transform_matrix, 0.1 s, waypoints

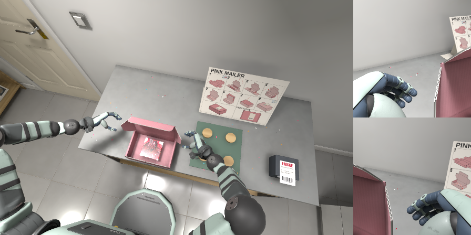R 534 -191 997, -2 72 -69, 100 1 -1, 50, tips 13 8 105, 18 70 106, 3 70 105, -11 70 102. L 532 166 996, -2 -72 -69, -100 1 2, 49, tips 13 -9 105, 17 -70 106, 4 -71 106, -10 -70 102. Base. Camera 301 -204 1819, 38 10 -92, 24 -97 0
right matrix: 0.003 1.000 -0.017 0.534 0.691 0.010 0.723 -0.191 0.723 -0.014 -0.691 0.997; gripper: 0.050; thumb: 0.013 0.008 0.105; index: 0.018 0.070 0.106; middle: 0.003 0.070 0.105; ring: -0.011 0.070 0.102
left matrix: 0.005 -1.000 -0.018 0.532 -0.694 0.009 -0.720 0.166 0.720 0.016 -0.694 0.996; gripper: 0.049; thumb: 0.013 -0.009 0.105; index: 0.017 -0.070 0.106; middle: 0.004 -0.071 0.106; ring: -0.010 -0.070 0.102
base: 0.000 0.000 0.000

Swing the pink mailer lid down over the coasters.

right matrix: -0.100 0.987 -0.122 0.537 0.709 0.157 0.687 -0.195 0.698 -0.018 -0.716 0.995; gripper: 0.051; thumb: 0.013 0.007 0.104; index: 0.018 0.071 0.105; ring: -0.010 0.071 0.102
left matrix: -0.104 -0.986 -0.129 0.537 -0.712 0.165 -0.683 0.168 0.694 0.020 -0.719 0.994; gripper: 0.050; index: 0.017 -0.071 0.106; ring: -0.010 -0.071 0.102
